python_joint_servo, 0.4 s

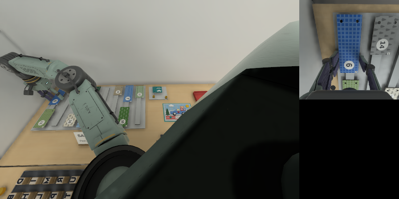R joints 10 99 -101 44 104 -89 73, 901 145 829, 0 0 -100, -64 -77 0, 55. Torso joints 605. Base. Head -41 53. Camera 212 -49 1326, 46 -40 -80, -66 -76 0
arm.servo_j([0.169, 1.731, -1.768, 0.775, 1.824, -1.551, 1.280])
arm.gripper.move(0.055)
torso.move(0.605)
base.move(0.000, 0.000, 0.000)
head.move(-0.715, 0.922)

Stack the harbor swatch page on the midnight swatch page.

arm.servo_j([0.169, 1.730, -1.768, 0.775, 1.823, -1.552, 1.285])
arm.gripper.move(0.048)
